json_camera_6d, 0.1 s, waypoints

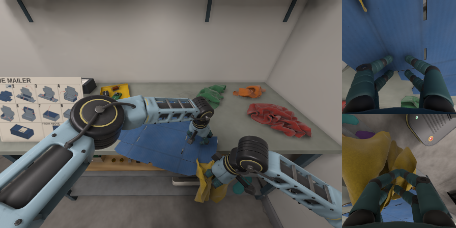R 154 233 485, -20 61 77, -74 42 -53, 0, tips 19 -4 131, 19 6 133, -19 -5 127, -19 -19 134. L 134 113 615, 14 59 80, -82 -38 43, 23, tips 19 19 131, 19 -20 131, -19 -20 132, -19 20 131. Base. Camera 1329, 0 -76 -65
{"right": {"position": [0.154, 0.233, 0.485], "rotation": [0.643, 0.671, -0.369, -0.739, 0.419, -0.527], "gripper": 0.000, "thumb": [0.019, -0.004, 0.131], "index": [0.019, 0.006, 0.133], "middle": [-0.019, -0.005, 0.127], "ring": [-0.019, -0.019, 0.134]}, "left": {"position": [0.134, 0.113, 0.615], "rotation": [-0.556, 0.715, -0.424, -0.819, -0.382, 0.429], "gripper": 0.023, "thumb": [0.019, 0.019, 0.131], "index": [0.019, -0.020, 0.131], "middle": [-0.019, -0.020, 0.132], "ring": [-0.019, 0.020, 0.131]}, "base": [0.000, 0.000, 0.000]}

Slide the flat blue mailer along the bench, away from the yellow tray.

{"right": {"position": [0.143, 0.214, 0.472], "rotation": [0.362, 0.635, -0.682, -0.932, 0.241, -0.271], "gripper": 0.000, "thumb": [0.019, 0.020, 0.117], "index": [0.019, -0.031, 0.106], "middle": [-0.019, -0.030, 0.108], "ring": [-0.019, 0.024, 0.108]}, "left": {"position": [0.135, 0.118, 0.620], "rotation": [-0.552, 0.727, -0.408, -0.817, -0.375, 0.438], "gripper": 0.026, "thumb": [0.018, 0.022, 0.133], "index": [0.019, -0.021, 0.131], "middle": [-0.019, -0.021, 0.131], "ring": [-0.019, 0.021, 0.131]}, "base": [0.000, 0.000, 0.000]}
